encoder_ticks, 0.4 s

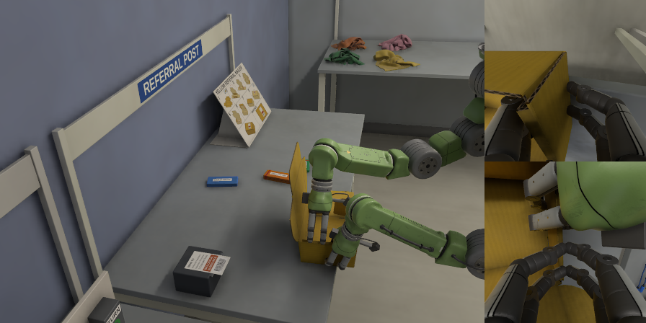R joints -27 15 45 49 156 120 76, 535 122 896, 1 35 -94, -8 94 34, 0, tips 19 -4 144, 18 6 147, -18 6 146, -18 -4 146. L joints -3 -21 39 92 157 112 58, 481 120 825, 30 -25 -92, 4 97 -24, 6, tips 19 8 144, 18 -14 145, -18 -13 145, -18 9 144. Torso joints 702. Base. Camera 394 1183 1763, 28 -83 -49, -96 -29 -6
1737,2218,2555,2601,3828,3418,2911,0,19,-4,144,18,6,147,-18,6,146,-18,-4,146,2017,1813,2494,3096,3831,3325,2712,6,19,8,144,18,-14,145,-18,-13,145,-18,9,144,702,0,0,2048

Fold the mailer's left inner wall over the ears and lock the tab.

1737,2222,2535,2597,3843,3392,2919,0,19,20,129,18,-35,116,-18,-34,117,-18,34,117,2018,1816,2492,3091,3833,3324,2711,0,19,6,142,18,-3,140,-18,-5,141,-18,1,140,701,0,0,2048
